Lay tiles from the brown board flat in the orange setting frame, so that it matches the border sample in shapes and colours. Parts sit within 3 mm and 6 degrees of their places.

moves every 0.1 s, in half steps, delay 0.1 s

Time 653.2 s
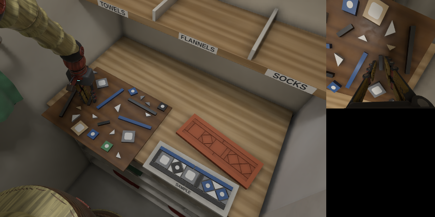C556 R427703400500600500401500516026e423551336

R500490497
hold
hold
hold
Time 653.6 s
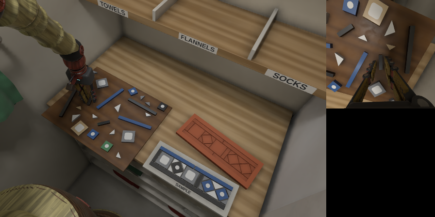C556 R427703400500600500401500516026e423550335

R500496497500500500483
hold
hold
hold
hold
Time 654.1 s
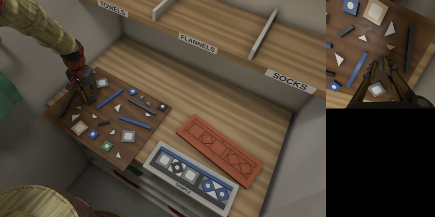C556 R427703400500600500401500516019e423550335

hold
hold
hold
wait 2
R502482499
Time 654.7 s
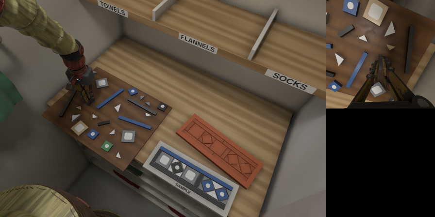C556 R427703400500600500401500516012e423550335

R505468496
R519454492501502502500
R540454486501506502500
R572464480500510500500
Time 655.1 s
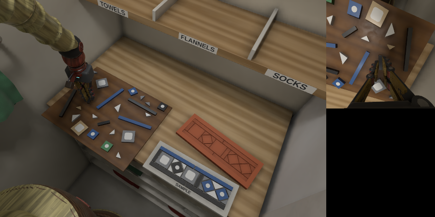C556 R429696399500600500401500517012e425544331

R597482470499514498500
R611494469500516500500
R616496468500516500500
R616496465500516500500
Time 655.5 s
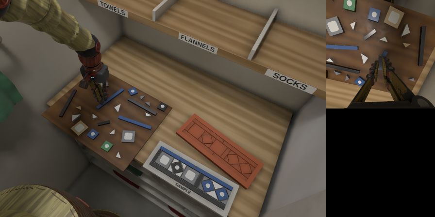C556 R450693394499600500404499527012e437542327

R616496465499518498500
R616496465499518498500
R616498465500518497500
R616498465500518497500
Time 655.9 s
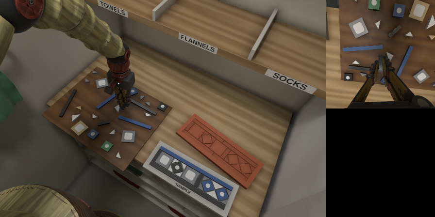C556 R475693387499600500408499539012e451543323

R617496466499516498500
R617496466499516498500
R617498466500518497500
R617496466500518497500
